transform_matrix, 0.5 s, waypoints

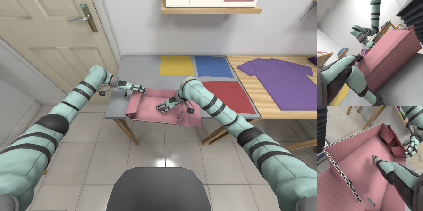R 481 -78 772, 6 -24 -97, 18 96 -23, 25, tips 46 87 62, 23 122 80, 3 128 86. L 558 136 800, -5 -39 -92, 11 91 -39, 81, tips 13 31 88, 18 -110 89, 4 -111 91. Base. Head 0 45. Camera 179 0 1281, 54 0 -84, 0 -100 0
right matrix: -0.981 0.181 0.065 0.481 0.160 0.957 -0.242 -0.078 -0.106 -0.227 -0.968 0.772; gripper: 0.025; thumb: 0.046 0.087 0.062; index: 0.023 0.122 0.080; middle: 0.003 0.128 0.086
left matrix: -0.993 0.109 -0.045 0.558 0.118 0.913 -0.390 0.136 -0.001 -0.393 -0.920 0.800; gripper: 0.081; thumb: 0.013 0.031 0.088; index: 0.018 -0.110 0.089; middle: 0.004 -0.111 0.091
base: 0.000 0.000 0.000
head: 0.001 0.787

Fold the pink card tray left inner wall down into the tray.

right matrix: -0.982 0.178 0.055 0.481 0.157 0.950 -0.270 -0.080 -0.100 -0.257 -0.961 0.768; gripper: 0.022; thumb: 0.046 0.087 0.063; middle: 0.005 0.121 0.092
left matrix: -0.993 0.112 -0.034 0.557 0.117 0.945 -0.305 0.132 -0.002 -0.307 -0.952 0.789; index: 0.017 -0.105 0.093; middle: 0.003 -0.111 0.090
